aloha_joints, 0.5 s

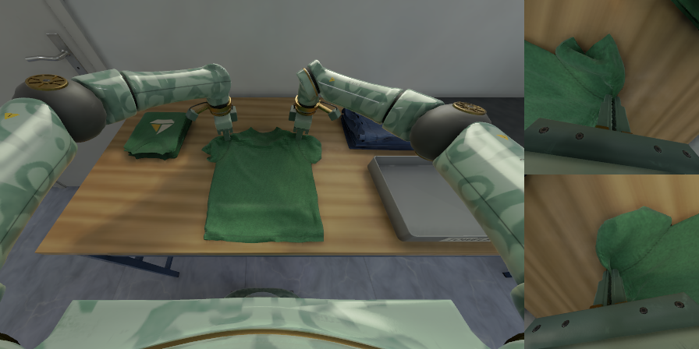R joints 89 17 -87 60 -133 96 119, 635 -132 33, 12 -2 -99, -96 24 -12, 3. L joints 98 15 -106 59 116 -84 -7, 634 126 32, 12 2 -99, 96 23 12, 3. Torso joints 287. Base. Head 0 55. Camera 159 0 471, 57 0 -82, 0 -100 0
[1.707, 0.257, -1.849, 1.035, 2.017, -1.471, -0.113, 0.03, 1.551, 0.293, -1.520, 1.048, -2.329, 1.682, 2.070, 0.02, 0.287, 0.000, 0.000, 0.000, 0.000, 0.961]

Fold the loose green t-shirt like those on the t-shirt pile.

[1.700, 0.271, -1.840, 1.025, 2.017, -1.474, -0.158, 0.01, 1.550, 0.311, -1.521, 1.046, -2.319, 1.673, 2.029, 0.02, 0.287, 0.000, 0.000, 0.000, 0.000, 0.960]
